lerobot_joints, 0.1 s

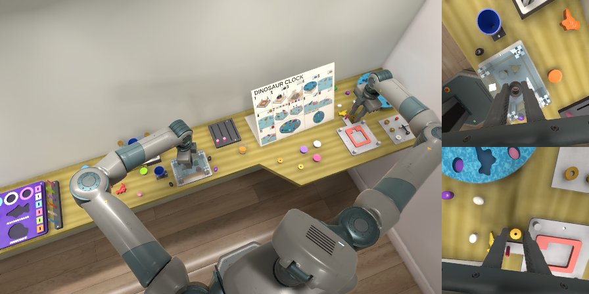R joints 90 77 -101 71 -86 79 -93, 524 -724 889, 0 0 -100, -100 6 0, 31. L joints 99 26 -107 101 -84 75 -41, 596 95 933, 0 0 -100, 91 -42 0, 25. Torso joints 705. Base. Camera 61 143 2041, 44 -16 -88, -40 -92 -3
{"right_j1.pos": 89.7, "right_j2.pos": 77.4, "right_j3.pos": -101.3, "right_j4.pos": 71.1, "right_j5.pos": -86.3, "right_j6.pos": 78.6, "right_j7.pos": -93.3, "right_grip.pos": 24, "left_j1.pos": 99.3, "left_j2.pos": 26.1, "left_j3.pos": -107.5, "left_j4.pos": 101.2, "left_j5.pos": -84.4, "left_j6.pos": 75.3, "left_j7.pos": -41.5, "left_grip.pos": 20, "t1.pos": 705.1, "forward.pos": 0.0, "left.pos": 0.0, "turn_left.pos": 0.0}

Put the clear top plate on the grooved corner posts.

{"right_j1.pos": 88.8, "right_j2.pos": 77.1, "right_j3.pos": -101.5, "right_j4.pos": 70.6, "right_j5.pos": -85.9, "right_j6.pos": 77.9, "right_j7.pos": -93.2, "right_grip.pos": 24, "left_j1.pos": 99.3, "left_j2.pos": 26.2, "left_j3.pos": -107.5, "left_j4.pos": 101.3, "left_j5.pos": -84.5, "left_j6.pos": 75.2, "left_j7.pos": -41.4, "left_grip.pos": 0, "t1.pos": 705.1, "forward.pos": 0.0, "left.pos": 0.0, "turn_left.pos": 0.0}
